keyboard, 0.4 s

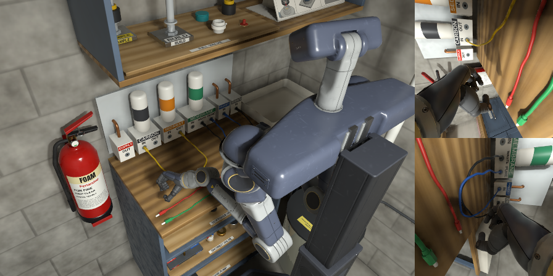R 282 972 1153, 43 69 58, -80 0 60, 14, tips 18 27 106, 18 67 108, 6 44 74, -10 40 66, -22 39 59. L -165 973 808, -66 69 -30, 42 0 -91, 14, tips 17 -27 107, 17 -67 108, 6 -43 74, -10 -40 66, -21 -39 60. Base. Camera 1040, 1 65 76, 100 -1 0

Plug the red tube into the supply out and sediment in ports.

R> d9 f19 s17 e11 L> a3 f18 s30 q12
